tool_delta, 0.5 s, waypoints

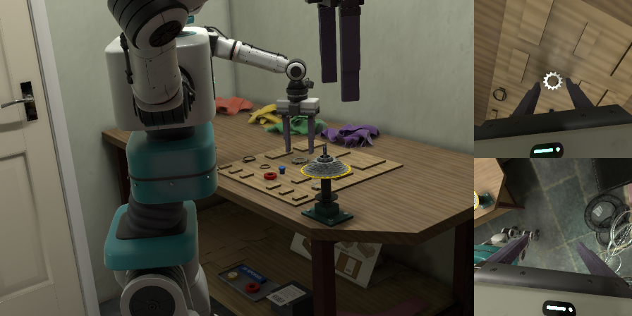R 140 190 884, 0 100 0, 6 0 -100, 128. L 156 596 1818, -1 100 0, 91 1 -41, 67. Base. Camera 650, -3 32 95, 100 8 0

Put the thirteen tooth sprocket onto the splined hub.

R500500500 L500500528500500501500 B500500500
